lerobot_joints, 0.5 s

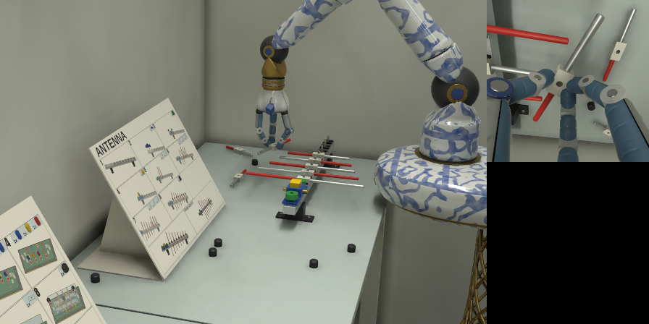R joints -7 32 -13 104 9 44 10, 517 -26 112, 0 0 -100, 93 -36 0, 9, tips 0 -25 147, 5 4 146, -5 4 146. Torso joints 593. Base. Camera 80 1830 713, 25 -91 -33, -96 -27 2
{"j1.pos": -6.6, "j2.pos": 32.2, "j3.pos": -12.6, "j4.pos": 104.5, "j5.pos": 9.4, "j6.pos": 44.4, "j7.pos": 10.0, "grip.pos": 7, "thumb_x.pos": 0.0, "thumb_y.pos": -24.9, "thumb_z.pos": 146.5, "index_x.pos": 5.4, "index_y.pos": 3.7, "index_z.pos": 145.7, "middle_x.pos": -5.4, "middle_y.pos": 3.7, "middle_z.pos": 145.7, "t1.pos": 592.7, "forward.pos": 0.0, "left.pos": 0.0, "turn_left.pos": 0.0}

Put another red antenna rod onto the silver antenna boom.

{"j1.pos": -11.7, "j2.pos": 24.5, "j3.pos": -31.7, "j4.pos": 120.6, "j5.pos": 15.4, "j6.pos": 38.6, "j7.pos": 44.7, "grip.pos": 6, "thumb_x.pos": 0.0, "thumb_y.pos": -8.5, "thumb_z.pos": 139.9, "index_x.pos": -12.5, "index_y.pos": -6.9, "index_z.pos": 133.1, "middle_x.pos": 12.3, "middle_y.pos": -6.9, "middle_z.pos": 132.2, "t1.pos": 593.6, "forward.pos": -0.1, "left.pos": 0.0, "turn_left.pos": 0.0}
